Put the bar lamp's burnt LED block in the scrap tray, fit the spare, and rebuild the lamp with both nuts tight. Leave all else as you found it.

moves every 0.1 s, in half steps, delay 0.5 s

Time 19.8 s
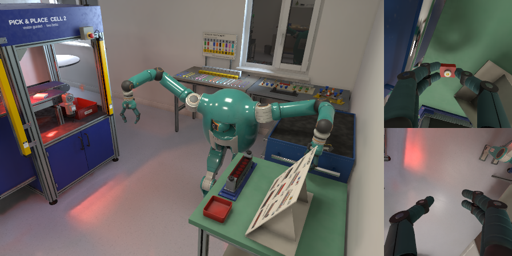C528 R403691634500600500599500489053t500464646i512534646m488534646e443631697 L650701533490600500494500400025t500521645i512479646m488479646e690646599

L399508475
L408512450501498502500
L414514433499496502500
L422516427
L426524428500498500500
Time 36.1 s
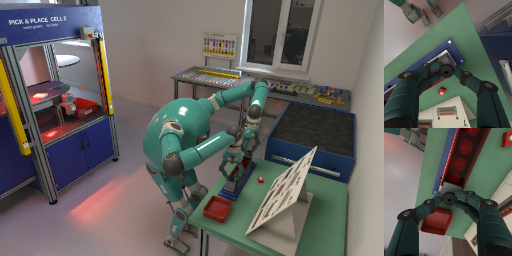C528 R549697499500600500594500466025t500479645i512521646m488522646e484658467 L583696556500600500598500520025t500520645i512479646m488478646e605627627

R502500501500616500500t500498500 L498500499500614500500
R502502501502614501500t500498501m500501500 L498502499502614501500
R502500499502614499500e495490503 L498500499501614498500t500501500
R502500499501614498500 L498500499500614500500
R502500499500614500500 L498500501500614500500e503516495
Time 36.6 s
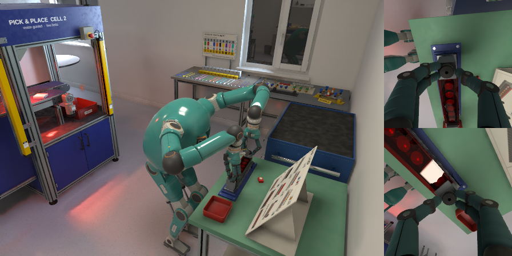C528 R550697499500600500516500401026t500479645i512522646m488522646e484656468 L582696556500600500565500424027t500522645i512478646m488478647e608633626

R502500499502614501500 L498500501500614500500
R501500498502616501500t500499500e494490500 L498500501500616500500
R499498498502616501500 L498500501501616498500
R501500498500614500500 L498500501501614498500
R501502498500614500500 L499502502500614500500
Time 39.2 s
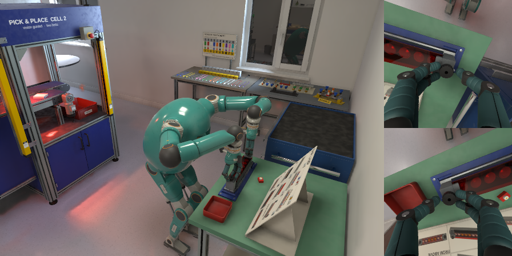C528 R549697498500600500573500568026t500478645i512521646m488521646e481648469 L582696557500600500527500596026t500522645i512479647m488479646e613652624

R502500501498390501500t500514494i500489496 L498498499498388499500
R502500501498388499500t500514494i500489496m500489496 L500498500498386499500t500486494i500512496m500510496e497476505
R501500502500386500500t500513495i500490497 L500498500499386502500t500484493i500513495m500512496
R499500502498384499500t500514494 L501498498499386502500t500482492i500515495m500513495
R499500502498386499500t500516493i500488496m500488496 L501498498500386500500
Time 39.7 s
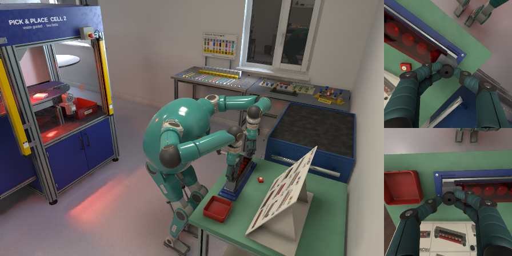C528 R550697498500600500530500595019t500482645i512519646m488519646e482649468 L582696557500600500476500597019t500518645i512482646m488482646e612651624

R499498502498386499500t500518491i500487495m500486495 L500498500500386500500t500481492m500514495e496480499
R499498502498386501500t500519491i500486495m500486495 L501498498500386500500
R499500502498386501500 L501498498500384500500
R499500502498384499500e500502500 L500498500500384500500e495478505
R498498501498386499500 L502498501498386499500
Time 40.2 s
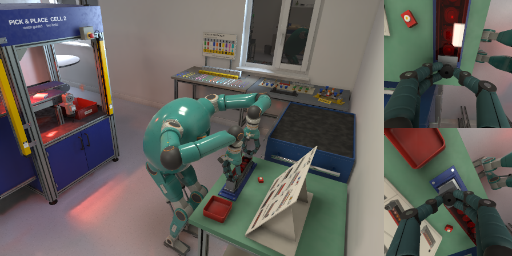C528 R550697498500600500432500573018t500483645i512518646m488518646e483651468 L582696556500600500404500527018t500518644i512483646m488483646e612646624

R498498501498386499500 L502498501500386500500
R498500501500386500500 L502498501500388500500e493474504
R498498501500386500500 L502498501500386500500
R498498501498386499500 L502498501500386500500
R496500501498386499500 L502498501500386500500
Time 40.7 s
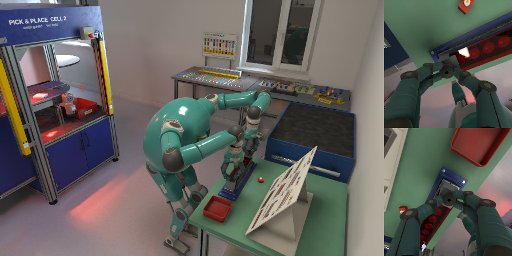C528 R550697498500600500403500476018t500483645i512517646m488517646e484653468 L582696556500600500430500428017t500517644i512483646m488483646e610641625

R496500501498386499500e499504498 L501498502498386499500
R496498499498386499500 L501498502498386499500e492474508
R496498499500386500500 L501498502499386502500
R496500499500386500500 L501498502499386502500
R498498499498386499500 L501498502500386500500e487472503
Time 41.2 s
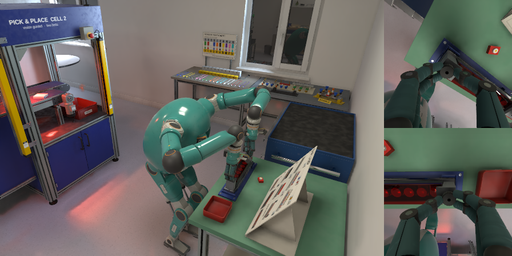C528 R550697499500600500474500404018t500483645i512517646m488517646e484655468 L582696556500600500528500404017t500518645i512483646m488483646e608635626

R498498499498386499500e504502501 L499498502500386500500
R499498498498384501500 L499498502500386500500
R499498498498386501500 L499498502500386500500
R499500498498394499500 L499498502500394500500
R498500499500434500500 L499498502500434500500
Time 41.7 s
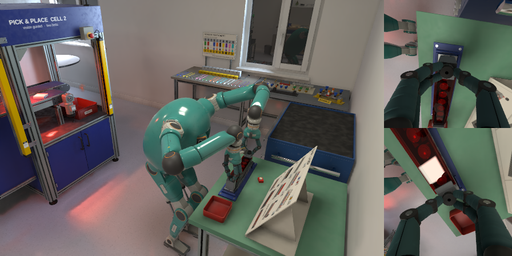C528 R549697499500600500571500430018t500483645i512517646m488517646e484657467 L583696556500600500598500478017t500517645i512483646m488482646e606629627

R500498500500476500500t500516493i500488495m500488495 L500498500500476500500
Rt500517492i500487495m500486495
Rt500516493i500488495m500487495 Lt500487495i500511496m500509497
Rt500512495i500491497m500490497 Lt500488495
hold
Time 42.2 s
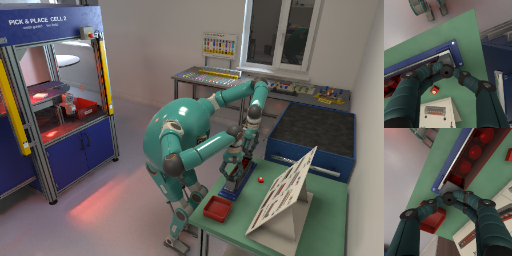C528 R549697498500600500597500522018t500483645i512518646m488518646e485659467 L582696557500600500571500570017t500517645i512483646m488482646e603623627

Lt500487495
hold
R499498502
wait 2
R499498502500504500500t500506498i500495499m500495499 L500498500500506500500t500493498i500505498m500504499
R499498502500514500500t500501500i500499500m500499500 L500498500500514500500t500499500i500501500m500501500
R499498502502534501500t500499500i500501500m500501500 L500498500500532500500t500501500i500499500m500499500
R499498502502554501500t500498500i500503500m500503500 L500500500500554500500t500503500i500498500m500497500
R499500502500580500500t500497499e499486502 L500500500500582500500i500497500m500497500
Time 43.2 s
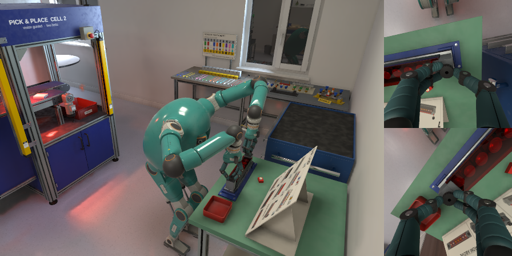C528 R549697498500600500596500526018t500483645i512518646m488518646e485659467 L582696557500600500568500573018t500518645i512483646m488482646e603623627

R499500502500602500500 L500500500500602500500e510518501
R500500500502612501500i500502500 L501500498500612500500
R502500501502616501500i500501499 L501500498500614500500t500501500
R502500501502614501500t500499501i500501500 L499502498500614500500t500502500i500499500
R501500502502614501500 L499500498501614498500m500499500
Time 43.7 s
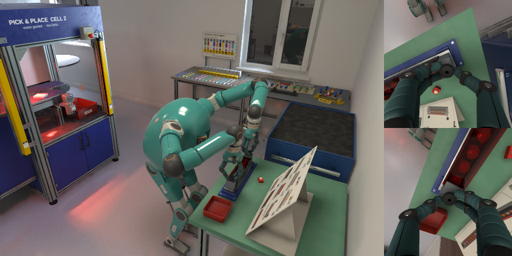C528 R549696499500600500599500486024t500480645i512521647m488522647e485658467 L582696556500600500592500540024t500521645i512480647m488479646e605626627

R502500501502616501500t500499501m500501500 L499500498501614498500e507520496
R502500501500614500500t500499500e498490499 L499500498500614500500t500501500
R502500501500614500500t500499500 L498500499500614500500
R502500499500614500500 L498500499500614500500
R502500499502614499500 L498502501500614500500
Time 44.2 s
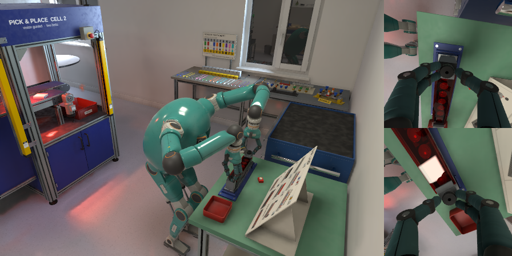C528 R550696499500600500536500407027t500478645i512522646m488522647e484656468 L582696556500600500580500440028t500523645i512478647m488478647e608633626

R501500498502614499500e493488502 L498500499500614500500
R501500498502614501500 L498500501501614498500
R501498498500614500500 L498500501501614498500e504514499
R501500498500612500500 L498500501500614500500
R501500498502614501500 L498500501500614500500
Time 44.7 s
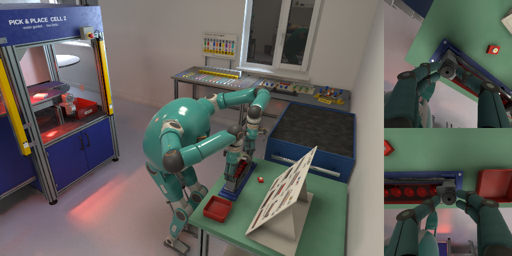C528 R550696499500600500436500423029t500477645i512523647m488523647e484654468 L582696556500600500486500401029t500524645i512478647m488477647e610639626

R501500498502614501500 L499502502500614500500
R499500498502614501500 L501500502501614498500
R499500498502616501500e493488502 L501500502501614498500e502510501
R499500498500616500500 L499500502500614500500
R498498499500614500500 L501500502502614501500
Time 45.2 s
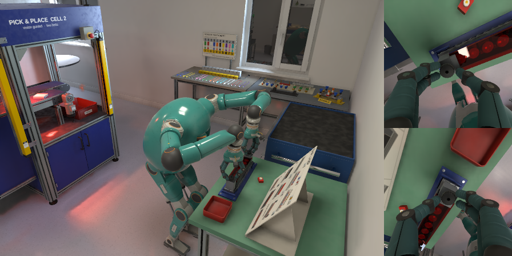C528 R550696498500600500402500518029t500477645i512523647m488523647e483652468 L581696556500600500407500464029t500524645i512478647m488477647e611644625

R498500499502614501500 L502500501501614498500
R498500499502614501500 L502500501500614500500
R498500499502614501500 L502500501500614500500
R498500501502614501500e491486502 L502500501501614498500
R498500501500606500500 L502500501501606498500
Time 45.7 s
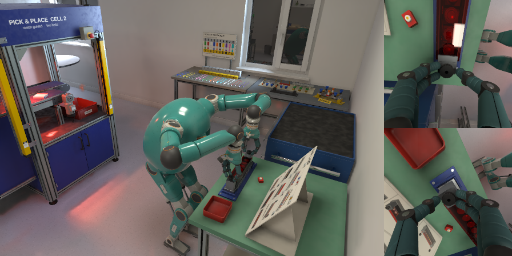C528 R550696498500600500469500595029t500477645i512523647m488523647e482650468 L582696557500600500423500564029t500524645i512478647m488477647e612648625

R500500500500566500500 L500500500502566501500
R500500500500524500500 L500500500502524501500
R500500500 L500500500500504500500
hold
Rt500504500i500496500m500495500 Lt500496500i500505500m500504500
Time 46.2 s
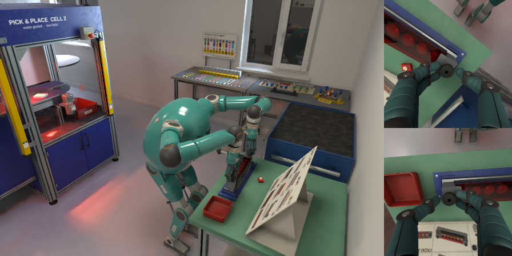C528 R549696498500600500566500575029t500477645i512523647m488523647e481647469 L582695557500600500516500599029t500524645i512478647m488477647e613653624

R500500500500494500500i500495500 L500500500500494500500t500495500m500505500
R500502500500486500500t500504500i500495500m500494500 L500502500500486500500t500495500i500505500m500505500
R500502500500466500500i500498500m500499499 L500502500500466500500t500498500i500501500m500501500e498490499
R501500498500446500500t500504498i500496498m500495498 L500500500500446500500t500495498i500505498m500504498
R501500498500420500500t500511495i500491496m500490496 L500500500500418500500t500487495i500511496m500511496
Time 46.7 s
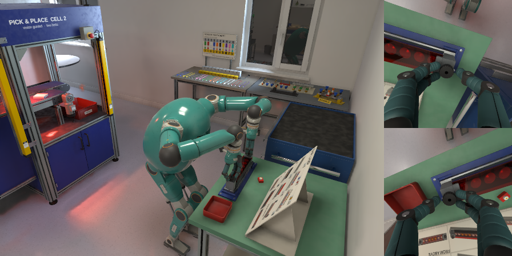C528 R549696498500600500574500568027t500477645i512522647m488522647e481647469 L582696557500600500527500596027t500523645i512478647m488478647e613654624

R502500501498398499500t500518492i500486494m500485494 L500500500500398500500t500483493i500514495m500514495
R502500501498386499500i500486495m500485495 L498498499500388500500t500487495i500511497m500510497e497478503
R502498501498386499500t500515494i500488496m500487496e502500501 L498498499500386500500t500486494i500512496m500511496
R502498501498386499500t500517493i500487496m500486495 L500500500498386499500t500483493i500513495m500513496
R501498502498384499500t500518492i500486495m500485494 L500500500498384499500t500482492i500515494m500514495
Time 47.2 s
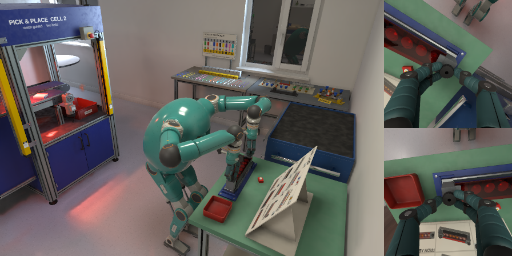C528 R550697498500600500541500591019t500482644i512518646m488519646e482649469 L582696557500600500486500599019t500518645i512482646m488482646e613652624

R501498502498386501500 L501498498499386502500
R501500502498386501500 L501498498499386502500e496482501
R499498502500386500500m500485495 L500498500500386500500
R499498504500386500500 L500498500500384500500
R499498504498386499500 L501498498500386500500e494478500
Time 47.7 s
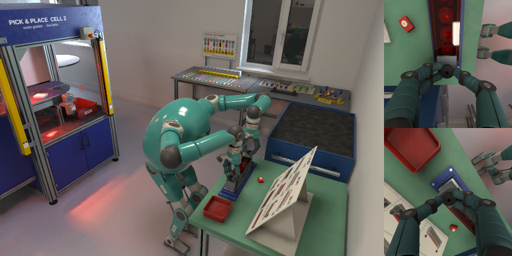C528 R550697498500600500440500580018t500482644i512517646m488517646e482650468 L582696556500600500407500537018t500518645i512483646m488483646e612647624

R499498504498384499500 L502498499500386500500
R499500504498384499500 L502498501498386499500
R497500503498386499500e498502499 L502500501498386499500e495480505
R497498503500386500500 L502498501500386500500
R497498503500386500500 L502498501500384500500
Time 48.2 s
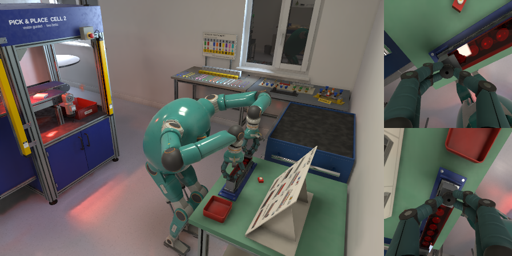C528 R550696498500600500401500487018t500482644i512517646m488517646e484653468 L582696556500600500423500437018t500518645i512483646m488483646e611642625

R497500503498386499500 L502498501500386500500e493476504
R495498503498384499500 L502498501498386499500
R496498501500386500500 L501498502498386499500
R496500501500386500500 L501498502499384502500e490474506
R496500501498386499500 L501498502499386502500
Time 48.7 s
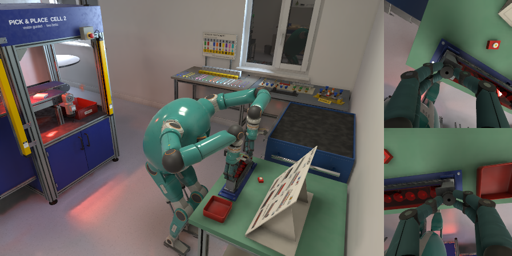C528 R550696499500600500463500407018t500482644i512517646m488517646e484654468 L582696556500600500518500402018t500518645i512483646m488483646e609637625

R496500499498386499500e500504500 L501498502500386500500
R496498499499386502500 L499500502500386500500
R498498499499386502500 L499498502500386500500
R498500499498386499500 L499498502500386500500e485472502
R498500499498392499500e500502500 L499498502500394500500
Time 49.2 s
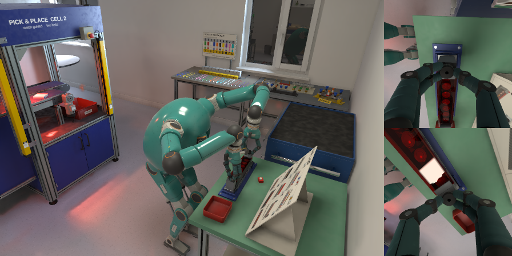C528 R550696499500600500564500423018t500483644i512517646m488517646e484657467 L583696556500600500595500468018t500518645i512483646m488483646e607630627

R498498499500432500500 L499498502500434500500
L500498500500476500500
hold
hold
R499500502500506500500t500513495i500489496m500488496 L500500500500506500500t500486494i500511496m500511496
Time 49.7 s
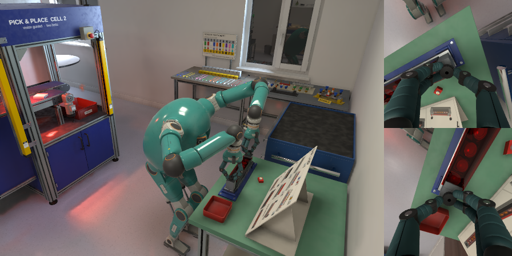C528 R549696498500600500599500516018t500483644i512517646m488518646e485659467 L582696557500600500575500566017t500517645i512483646m488483646e603624627

R499500502500516500500t500505499i500496499m500496499 L502500501500516500500t500495498i500504499m500504499
R499500502499534502500t500499500i500501500m500501500 L502498501500534500500t500501500i500499500m500499500
R498500501499556502500t500498500i500502500m500502500 L502500501500554500500t500502500i500498500m500498500
R499500502502582501500t500497500i500503500m500502500 L501500498500580500500t500503500i500498500m500497500
R499500502502602501500 L501500498501602498500i500499500
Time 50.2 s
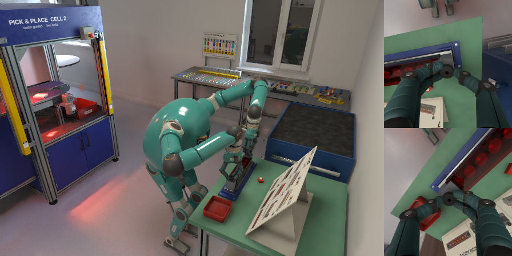C528 R549696498500600500597500526018t500483644i512517646m488518647e484659467 L582696557500600500569500572018t500518645i512483646m488483646e603623627

R500500500500612500500 L499500498501612498500t500502500
R500500500500614500500t500500499e496486501 L498500499500614500500i500500499e510520501
R502500501502614499500 L500500500500614500500t500501500i500499499
R501498502502614499500 L499500498500614500500t500501500i500499500m500499500
R502500501502614501500 L499502498501614498500t500501500
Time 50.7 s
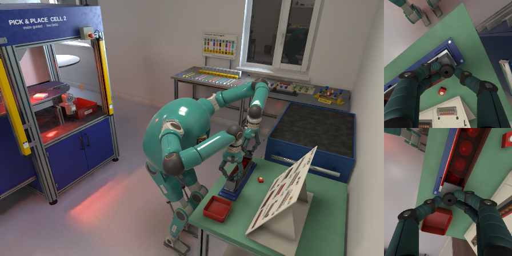C528 R549696499500600500594500466025t500479645i512521646m488522647e485658467 L583695556500600500598500520025t500521645i512479647m488479646e605628627

R502500501502614501500m500501500 L499500498501614498500
R502500501502614501500 L498500499500614500500t500501500i500499500e505518495
R502500499500614500500t500499501e501490502 L498500499502614501500
R502500499500614500500 L498500499500614500500
R502500499502616501500 L498500499500614500500
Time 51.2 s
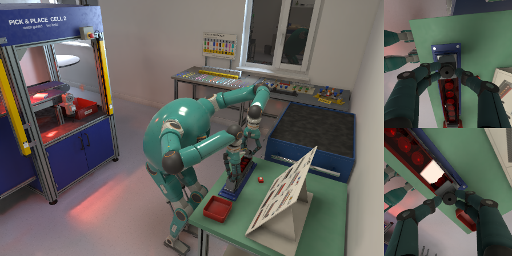C528 R550696499500600500516500401025t500479644i512521646m488521647e484655468 L582696556500600500565500424027t500523645i512478646m488478646e608634626

R501500498502614501500t500499501i500501500e496490501 L498500501501614498500
R501500498500614500500 L498500501501614498500
R501500498500614500500t500499500 L498500501500614500500
R501502498502614501500t500499500 L499502504502614501500
R501498496502614501500 L499500502500614500500
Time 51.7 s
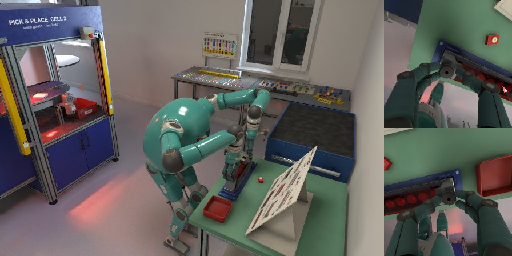C528 R550696499500600500421500438027t500478645i512521646m488522647e484654468 L582695556500600500466500406029t500523645i512477646m488478647e610640625

R499498498500614500500e495486503 L499500502500614500500
R498500499500614500500 L499500502500614500500e502510499
R498500499502616501500 L501500502501614498500
R499498498502614499500 L501498502501614498500
R499502498502614501500 L501502502500614500500
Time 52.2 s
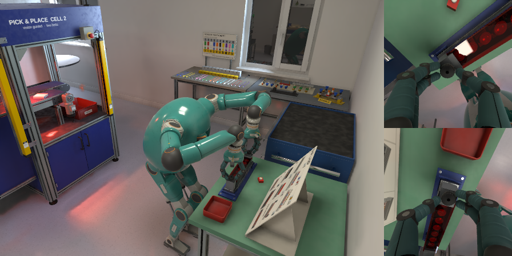C528 R550696498500600500408500539028t500477645i512522647m488522647e484652468 L582695556500600500401500485029t500524645i512477646m488478647e611645625

R498500499500614500500 L502500501500614500500
R498500501500614500500 L502500501500614500500
R498500501502614501500e495486503 L502500501502614501500
R498500501502606501500 L502500501502606499500
R500498500500566500500 L501500498501568498500
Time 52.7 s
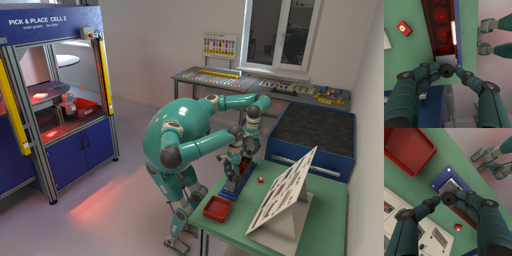C528 R550696498500600500489500599029t500477645i512522647m488522647e482649468 L582696557500600500439500579029t500524645i512477646m488478647e612649624

R500500500500524500500 L500502500
L500500500
hold
R500500500500500500500
hold
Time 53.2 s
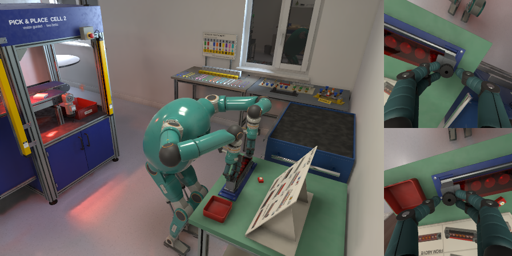C528 R549696498500600500572500569029t500477645i512522647m488522647e481647469 L582695557500600500526500597029t500524645i512477646m488478647e613654623

R500500500500498500500t500504500i500495500m500494499 L500500500500498500500t500496500i500504500m500505500
R500500500500492500500 L500500500500492500500
R500500500500476500500t500504500i500495500m500494500 L500500500500476500500t500496500i500504500m500505500
R500500500500456500500t500499500i500499500m500499500 L500500500500456500500t500496500i500505500m500500499e499486504
R500500500500432500500t500506498i500495498m500495498 L498500501499432502500t500498499i500502499m500503499
R500500500498406499500t500513495i500489496m500489496 L498500501499408502500t500490496i500508497m500510497
R501500498498392499500t500520491i500484493m500484493 L498500499500392500500t500483493i500513495m500516495
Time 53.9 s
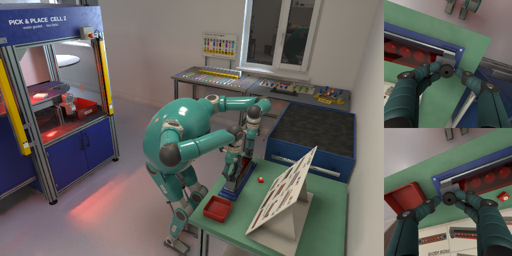C528 R549696498500600500572500569023t500480645i512519647m488519647e481647469 L582696557500600500525500597024t500521645i512480646m488480647e613653623

R500500500498388499500t500516493i500487495m500486495 L498498499500386500500i500513495
R502500501498386499500t500517493i500486495m500485495 L498498499498386499500t500483493i500514495e497480503
R502500501498386501500t500516494i500488496m500487495e506504500 L498500499500386500500t500481492i500515495m500516494
R501498502498386501500t500517493i500487496m500486495 L499498498500386500500
R501500502500386500500t500518492i500486495m500485494 L501498498499386502500t500482492
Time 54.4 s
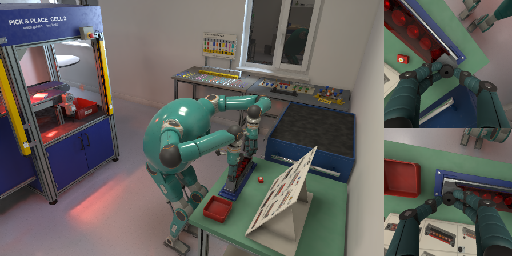C528 R550696498500600500510500599018t500482644i512517646m488517646e482649469 L582696557500600500456500590019t500518644i512482646m488482646e612650624

R499500502500384500500t500516493i500488495m500487495 L501498498498386501500
R499498502498384499500t500519492i500486495m500486495e502502501 L501498498500386500500e495478503
R499500504498386499500 L501498498500386500500
R499500504498386499500 L501498498500384500500
R499500504498386499500 L502498499500386500500
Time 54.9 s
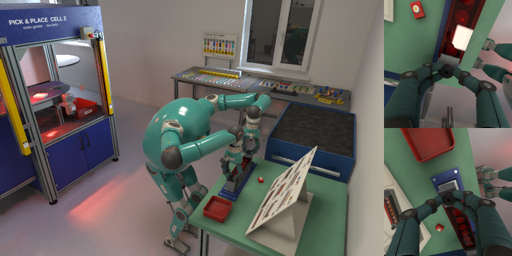C528 R550696498500600500418500558018t500482645i512517646m488517646e483651468 L582696556500600500400500506018t500518645i512482646m488483646e611646625

R499500504500386500500 L502500499498386499500e495478505
R497500503500386500500 L502500499498386499500
R497500503498386499500 L502498501500386500500
R497500503498386499500e500504500 L502498501500386500500e493480502
R497500503500386500500 L504500501500386500500
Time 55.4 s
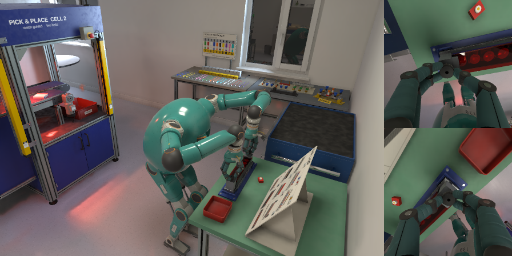C528 R550696499500600500410500456018t500482645i512517646m488517646e484653468 L582695556500600501446500416018t500518645i512483646m488483646e610641625

R496500501500386500500 L504500501498386499500e492476506
R496500501498384499500 L501498502498386499500
R496500501498386499500 L501498502500386500500
R496500499498386501500 L501500502499386502500e489474503
R498500499498386501500e501504498 L501498502500386500500
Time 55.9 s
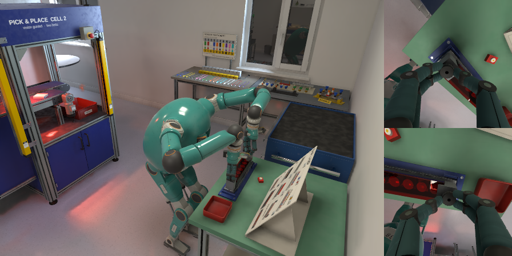C528 R550696499500600500494500400018t500483645i512517646m488517646e484655468 L582696556500600500548500412018t500517645i512483646m488483646e609636626

R498500499499386502500 L501498502500386500500
R498500499500386500500 L499500502500386500500
R498500499500386500500 L499500502498386499500e484466504
R498500499498410499500 L499498502498412499500
R500500500500456500500t500517492i500485494m500484494 L499498502500458500500
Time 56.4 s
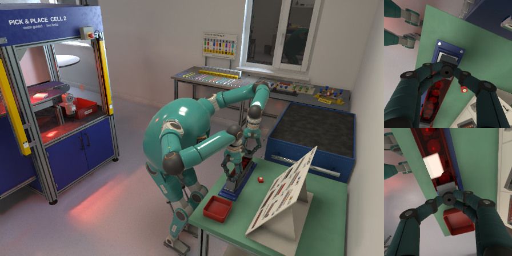C528 R549696499500600500585500447018t500483645i512517646m488517646e484657467 L583695556500600500600500500018t500517644i512482646m488483646e606629627

L499500502500488500500t500484493i500513495m500513495
Lt500488495i500510496m500511496
hold
R499500502498504499500t500509496i500492497m500492497 L500498500500504500500t500494498i500505499m500506499
R498500501500508500500t500499500i500499500m500499500 L500498500502510501500t500499500i500501500m500501500
